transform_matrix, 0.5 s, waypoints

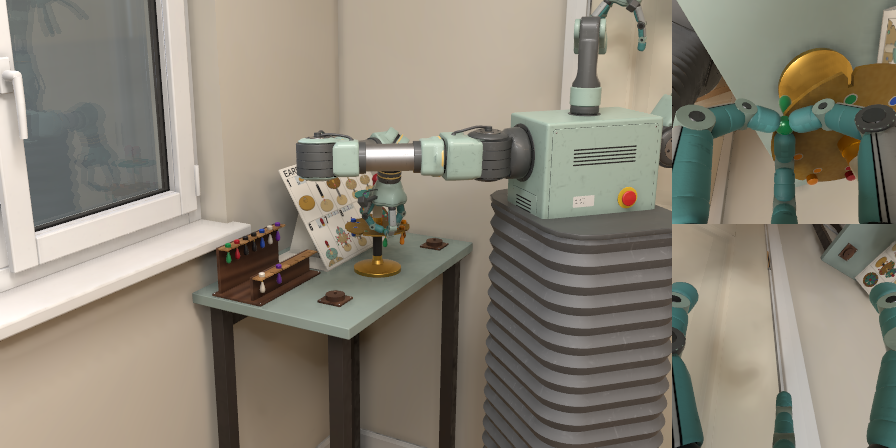R 206 -160 616, 42 0 -91, 65 70 30, 142, tips 0 -82 147, 71 41 147, -71 41 147. L 339 352 128, 18 -1 -98, 52 85 9, 10, tips 0 13 131, 11 -6 132, -12 -6 132. Base. Camera -1546 959 729, 93 -23 -28, -25 -97 -2
right matrix: -0.632 0.651 0.420 0.206 0.717 0.697 -0.003 -0.160 -0.295 0.299 -0.908 0.616; gripper: 0.142; thumb: 0.000 -0.082 0.147; index: 0.071 0.041 0.147; middle: -0.071 0.041 0.147
left matrix: -0.835 0.521 0.179 0.339 0.528 0.849 -0.006 0.352 -0.155 0.089 -0.984 0.128; gripper: 0.010; thumb: 0.000 0.013 0.131; index: 0.011 -0.006 0.132; middle: -0.012 -0.006 0.132
base: 0.000 0.000 0.000

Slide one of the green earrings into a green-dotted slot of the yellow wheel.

right matrix: -0.632 0.652 0.419 0.206 0.717 0.697 -0.002 -0.160 -0.294 0.300 -0.908 0.616
left matrix: -0.834 0.520 0.186 0.352 0.528 0.849 -0.009 0.351 -0.162 0.090 -0.983 0.125; gripper: 0.000; thumb: 0.000 0.009 0.128; index: 0.003 -0.002 0.127; middle: -0.004 -0.002 0.127
